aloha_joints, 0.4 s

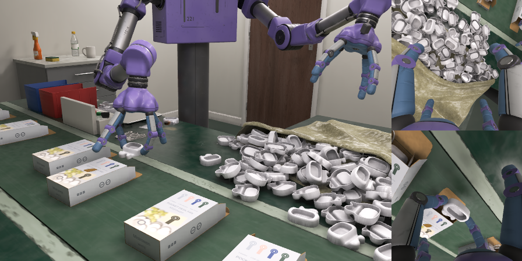R joints 10 27 101 67 -133 24, 541 -445 80, 10 -15 -98, 89 45 2, 67, tips 0 -43 179, 132 0 168, 1 44 179, -136 0 166. L joints 57 0 56 149 143 -136, 753 153 264, 1 -40 -92, 1 -92 40, 195, tips 0 110 179, 110 0 179, 0 -110 179, -110 0 179. Camera 1544 -697 447, -87 40 -30, 42 91 0
[0.999, 0.002, 0.976, 2.597, 2.504, -2.380, 1.00, 0.000, 0.110, 0.179, 0.110, 0.000, 0.179, 0.000, -0.110, 0.179, -0.110, 0.000, 0.179, 0.178, 0.465, 1.762, 1.177, -2.314, 0.425, 0.34, 0.000, -0.043, 0.179, 0.132, 0.000, 0.168, 0.001, 0.044, 0.179, -0.136, 0.000, 0.166]

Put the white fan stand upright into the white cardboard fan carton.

[0.999, 0.002, 0.976, 2.596, 2.504, -2.381, 1.00, 0.000, 0.110, 0.179, 0.110, 0.000, 0.179, 0.000, -0.110, 0.179, -0.110, 0.000, 0.179, 0.176, 0.461, 1.755, 1.153, -2.319, 0.426, 0.27, 0.000, -0.039, 0.178, 0.132, 0.000, 0.168, 0.001, 0.039, 0.178, -0.138, 0.000, 0.164]
